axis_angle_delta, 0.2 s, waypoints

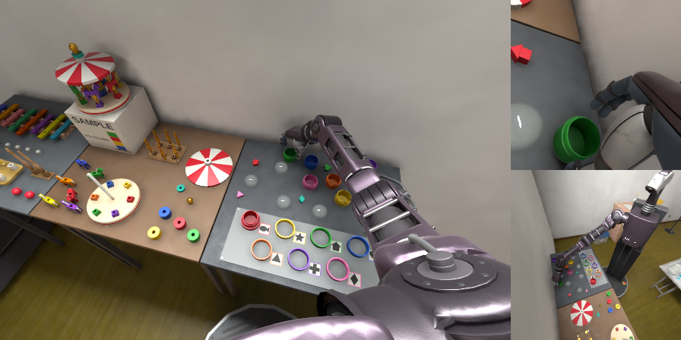R 579 -325 47, 0 0 -100, 96 26 0, 59, tips 13 3 104, 20 75 106, 5 75 105, -9 34 55, -18 32 50. Base. Head -20 54. Camera 119 -28 678, 55 -20 -81, -34 -94 0

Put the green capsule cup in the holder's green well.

position: 0.1 0.1 -2.0; rotation: -0.46 -0.89 0.00 0.2; gripper: 5.1; thumb: 0.0 0.5 0.0; index: 0.0 -0.3 0.0; middle: 0.0 -0.5 0.0; ring: 0.0 0.0 -0.1; little: 0.0 0.0 0.0
base: 0.0 0.0 0.0
head: 0.1 -0.1
